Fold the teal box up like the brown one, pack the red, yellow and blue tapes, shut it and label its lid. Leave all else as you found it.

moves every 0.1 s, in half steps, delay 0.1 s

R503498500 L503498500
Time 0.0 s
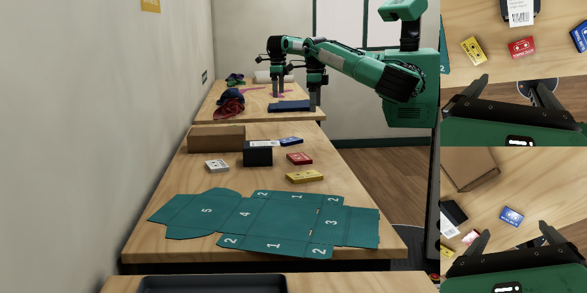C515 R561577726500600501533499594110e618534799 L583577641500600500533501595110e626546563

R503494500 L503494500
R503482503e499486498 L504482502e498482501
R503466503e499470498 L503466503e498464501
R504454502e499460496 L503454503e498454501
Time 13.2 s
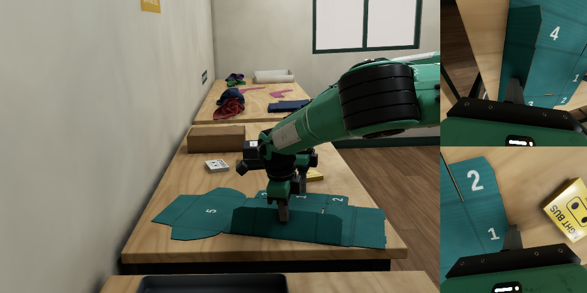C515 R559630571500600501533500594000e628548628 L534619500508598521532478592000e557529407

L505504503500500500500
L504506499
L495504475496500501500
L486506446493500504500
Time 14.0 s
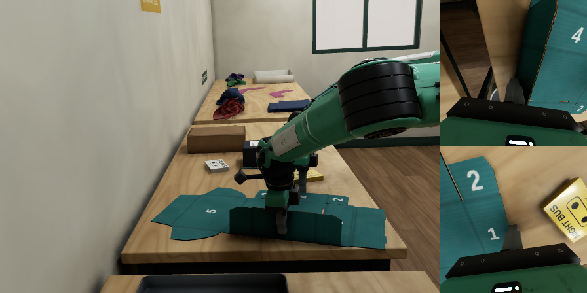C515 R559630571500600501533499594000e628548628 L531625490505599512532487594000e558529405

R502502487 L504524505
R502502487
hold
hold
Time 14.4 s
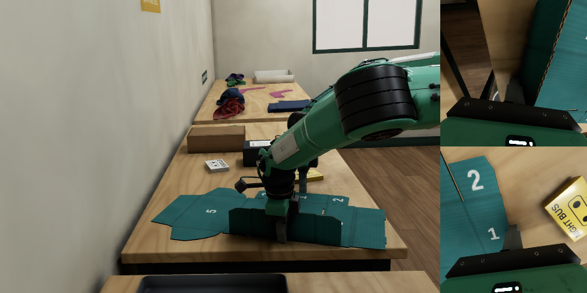C515 R559630570500600501533499594000e628548627 L531629490503599510532490594000e557530407

R501496489490498503500
R500490487481498506500
R500482487472500508500
R497474487465500511500e542510530
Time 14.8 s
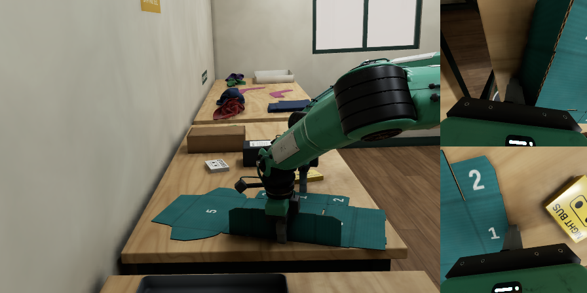C515 R559629570499600495533505594000e630549629 L531629490503599510532490594000e557530407

R496468483462500514500e544510530
R493464477462500514500e539512524
R490460464462498514500
R487456454466498513500
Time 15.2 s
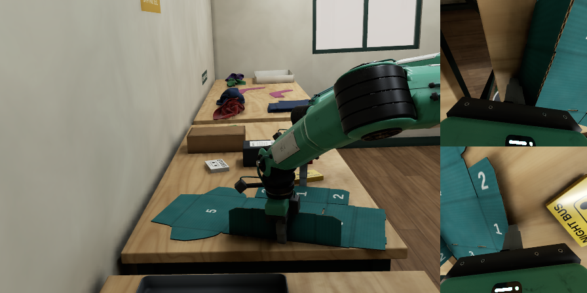C515 R559625569491596474532527591000e639551635 L531629490504600509532490594000e557530408

R482462442478500508500
R480474436
R481480440506500498500
R483488446520500493500
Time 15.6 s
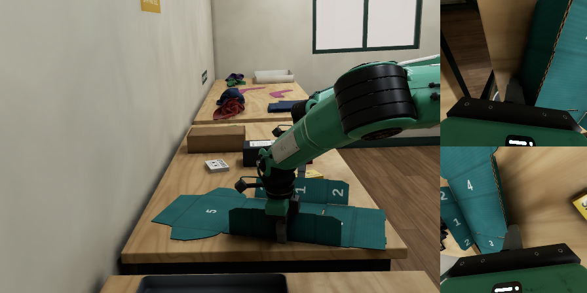C515 R556617560485589457529546584000e639553635 L531629490503600509532490594000e557530408

R484498448526500491500e425472446
R483506446526500491500e424474439
R484518448522500492500
R485526452516500494500
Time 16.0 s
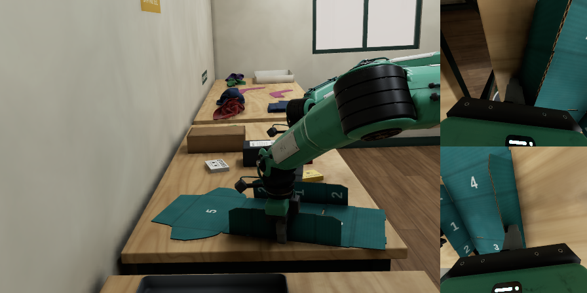C515 R552616548491596472532529590000e625548625 L531629490503599509532490594000e557530408

R492520470509500498500
hold
R500502494
R502500496
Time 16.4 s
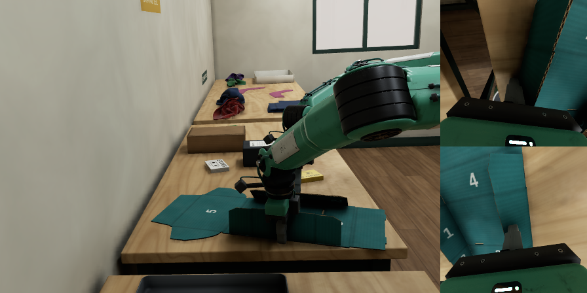C515 R550619542493598481533521592000e618548617 L531629490503599509532490594000e557530408

R506488510 L502504499506500498500
R513474531500498500500 L500500497515500495500
R518468545506500498500 L500498494520500493500
R521472553512500495500 L498496491525500492500
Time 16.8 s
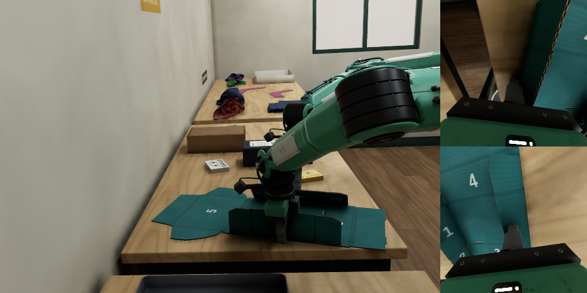C515 R551617545493598480532521592000e620547620 L531629490505599514532485593000e558531405

R521480556515500495500e511470517 L498492488526498491500
R521486556516500494500 L495484485523498493500
R518482545515500495500 L492460475507500499500
R513476534510500497500e504492505 L488436461488500505500e507458484
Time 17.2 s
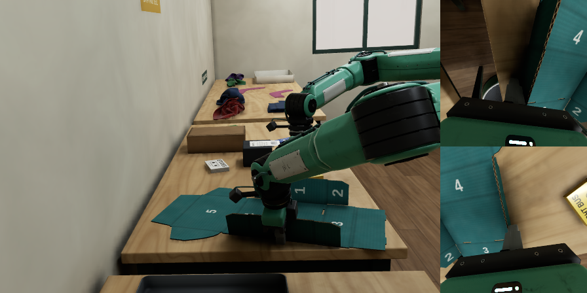C515 R555613556497599490533510594000e624541625 L530628487511594532530467589000e562536394

R505470530507500499500e506482508 L481422456477500509500e503440495
R498470531507500502500 L473420462472500513500e501438504
R483470538505500506500 L461426476473500518500e492448525
R465472545503500510500 L444436490477500519500e489454536
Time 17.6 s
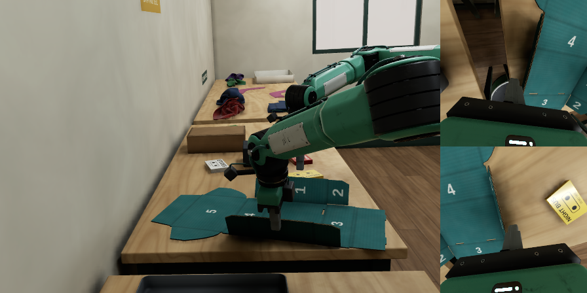C515 R556607563498600497533504594000e626536627 L526613479505598519532480593000e563525391

R444484548505500512500 L427462504483498517500
R425496545506500510500 L416484516490498516500
R413504540506500510500 L407498524496500514500
R407510539505500512500e465508465 L401506526500500513500e476514565
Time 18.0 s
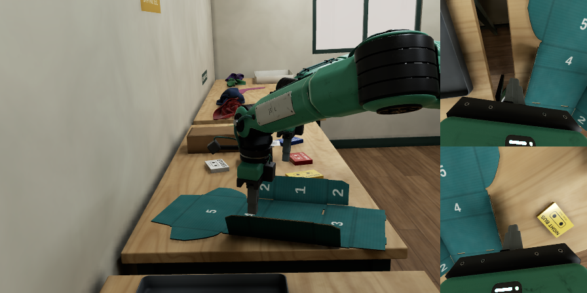C515 R544604573490600500532503595000e625535626 L511603479492599506532496595000e560519400

R407510539505500512500e462508459 L401510526503500513500
R409510541506502510500e458512451 L403508528503500513500
R407510539508502512500e455518444 L403510528503500513500
R406510538508500512500e454520437 L400510530502500514500
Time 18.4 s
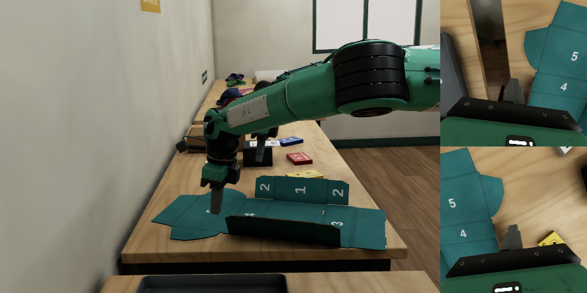C515 R523606582483598504533502594000e617537618 L489605485484598507533498595000e556523413

R405510539506500513500e448522426 L398510529502500514500
R413510537505500512500 L407510527503500513500
R449506523504500507500 L443504517
R485500507
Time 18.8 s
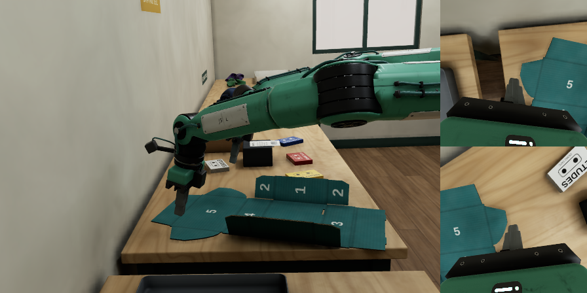C515 R503609590476597508533501594000e608540604 L468608491476597509533500594000e553531430

R503494500
hold
hold
hold
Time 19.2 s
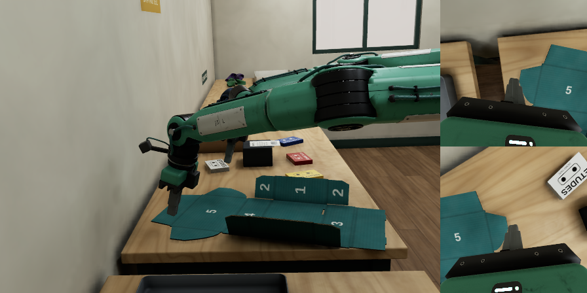C515 R501608591474596509533500594000e607541602 L466608491475596509533500594000e553532433

L503502500
R504498499
R506498498
hold
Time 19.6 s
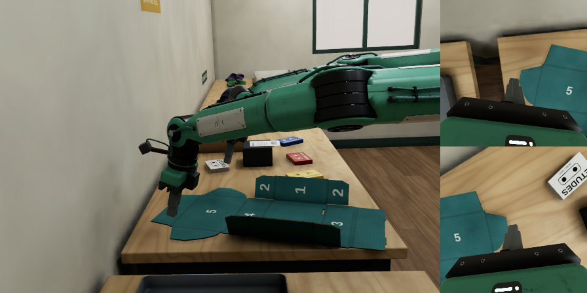C515 R501609591474596509533500594000e607541602 L465609492475596509533500594000e553533433

hold
hold
R500542494 L502542506
R497584490 L500584513
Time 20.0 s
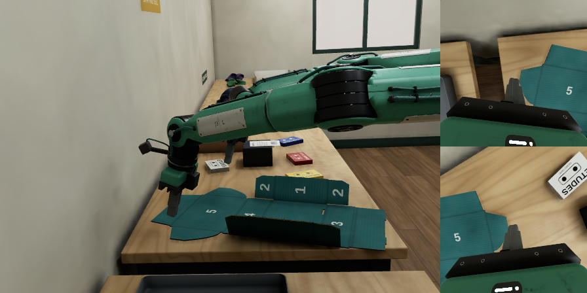C515 R501609591474596509533500594000e607541602 L465609492474596509533500595000e553533433

R497592490 L500592513
R498566494 L499564508
R503542497 L504542505
R506528498 L507528499e505524527
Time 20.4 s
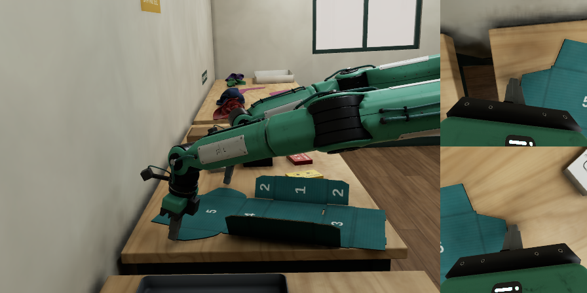C515 R499627589475596509533500594000e605551596 L464627494475596509533500594000e554544440

R504516499 L506514500
R504508499 L503506500498500501500
hold
hold
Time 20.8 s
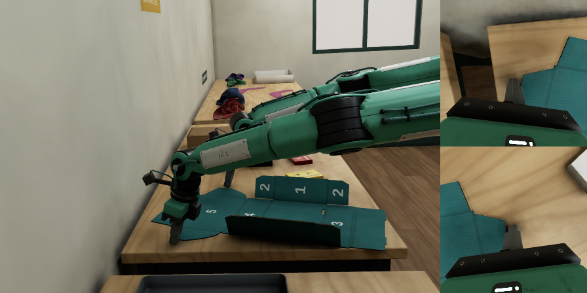C515 R499629589474596509533500594000e604553594 L465629494474596509533500595000e554546442

R503506495 L506506508
R502506490 L510504515
R501504486 L512504524
R500502484 L515502530
R504502502 L516502537
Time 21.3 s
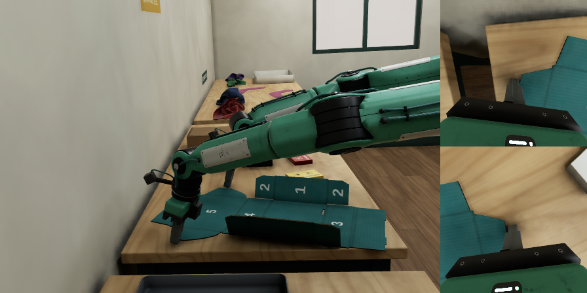C515 R499629589474596510533500594000e604553593 L465629495474596508532501595000e554546443

R511502522e502498509 L519502544
R517502538 L523502554
R518502545 L526502562
R518502545 L526502562
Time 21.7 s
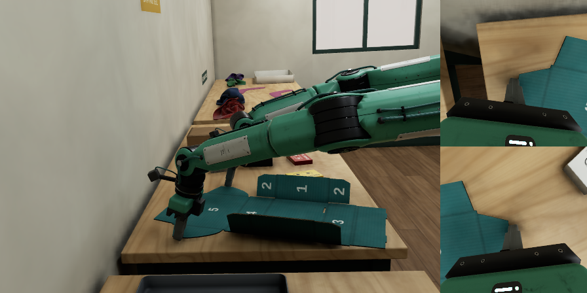C515 R500629592474596509533500594000e605552596 L467629500474596507532501595000e555546446

R515502540 L524502556504502499500
R512504524 L518496540512504495500
L512490524520504493500
R503506497 L510484515529504491500
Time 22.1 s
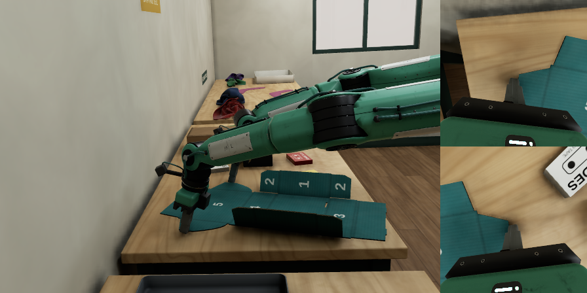C515 R503629600474596509533500594000e608552602 L470628509474596509533500594000e555546450

L510476515535506489500e497510471
L510470521538506489500
L511464528539506488500
L517462538538506486500
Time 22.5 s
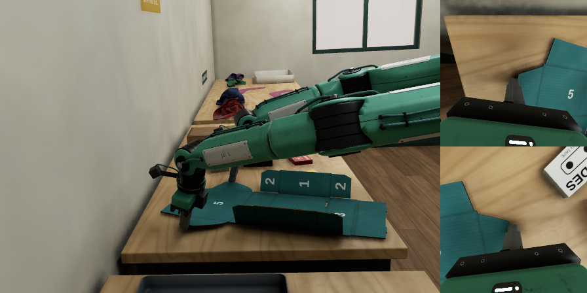C515 R503629600474596509533500594000e608552602 L470625510482593531535477591000e554547442

L522462547535506489500
R502506496 L525466557523504493500
L528478563506502498500
L528490563488500502500
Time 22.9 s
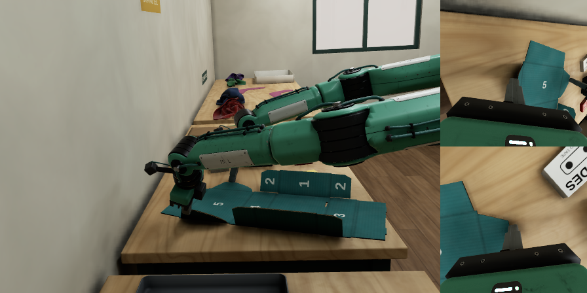C515 R504629601474596509533500594000e608552602 L473617516489585551535455582000e555549438

L520494551477498507500
L522504550475498508500e506476569
L520514551478498508500
L519526550487498506500
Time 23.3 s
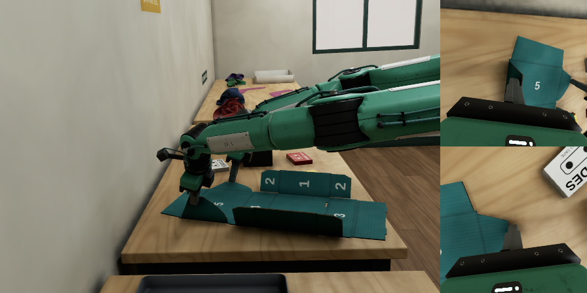C515 R504629601474596509533500594000e608552602 L477616528486591539536468588000e555545448

L519538544494498502500
L516544531
L511544519
L506528510
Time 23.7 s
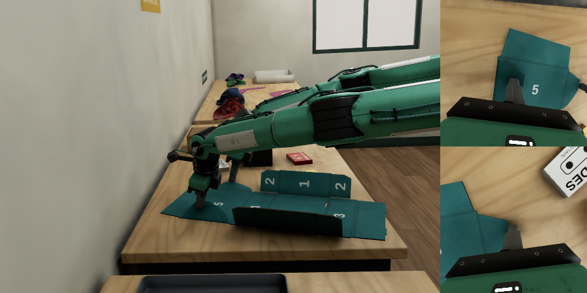C515 R504629601474596509533500594000e608552602 L480624537483593533535475590000e557548459

L504506502
L499482490496500501500
L495458475490500503500
L488456455488498505500
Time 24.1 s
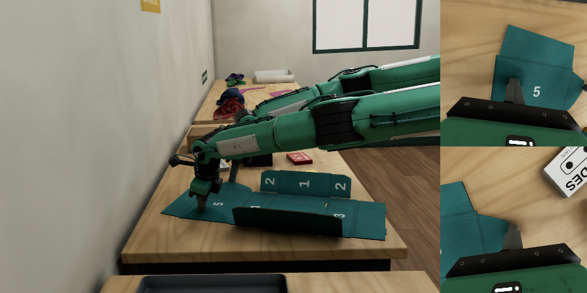C515 R504629601474596509533500594000e608552602 L480626537483593532535476590000e558549461

L485478442488498505500e489476478
L484510448487498503500
R500504494 L489530462490498503500
R499504490 L499542483491498502500
